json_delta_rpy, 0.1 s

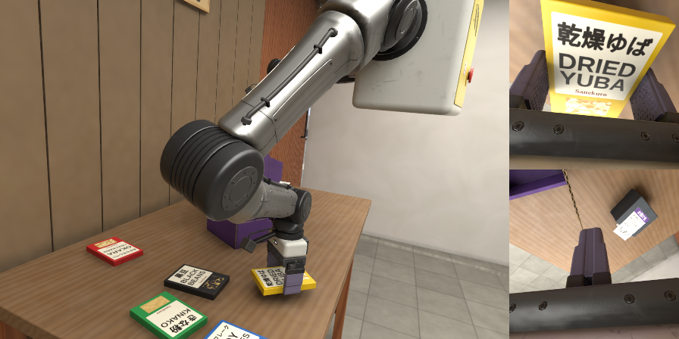R 473 -166 357, 20 -7 -98, 93 -30 21, 0. L 170 203 40, 0 0 -100, 81 -58 0, 84. Base. Camera -136 803 424, 55 -81 -21, -82 -57 8

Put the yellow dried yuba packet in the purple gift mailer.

{"left": {"position": {"x": 3.5, "y": -3.3, "z": 20.0}, "rotation": {"roll": 0.0, "pitch": 0.0, "yaw": 0.3}, "grip": 0.86}}
